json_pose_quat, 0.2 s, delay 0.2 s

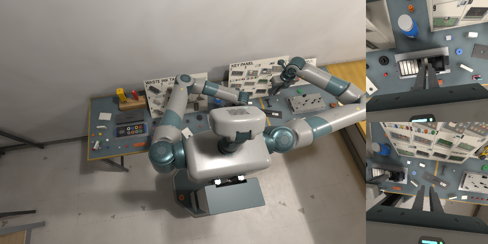R 415 -462 260, 0 0 -100, 0 -100 0, 16. L 395 -224 95, 13 1 -99, 0 -100 -1, 7. Base. Camera -93 177 1265, 38 -5 -92, -16 -99 -1
{"right": {"position": [0.415, -0.462, 0.260], "rotation": [0.001, -1.000, 0.002, 0.001], "gripper": 0.016}, "left": {"position": [0.395, -0.224, 0.095], "rotation": [0.004, -0.998, 0.001, -0.063], "gripper": 0.007}, "base": [0.000, 0.000, 0.000]}

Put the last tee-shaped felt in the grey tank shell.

{"left": {"position": [0.391, -0.223, 0.073], "rotation": [0.006, -0.999, 0.001, -0.044], "gripper": 0.000}}
